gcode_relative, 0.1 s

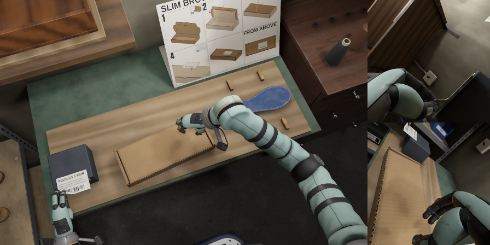R 540 -46 108, 1 0 -100, 58 81 1, 29, tips 13 19 104, 18 60 105, 3 60 105. L 495 365 99, 86 -2 -50, -50 1 -86, 0, tips 12 -36 104, 16 -43 104, 3 -44 105. Base. Camera 244 88 993, 35 -13 -93, -36 -93 0

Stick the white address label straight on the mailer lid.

T1 G91 G1 X0.0 Y0.0 Z0.0 A0.0 B0.0 C0.0 S29.3
T2 G91 G1 X-0.1 Y-0.2 Z0.5
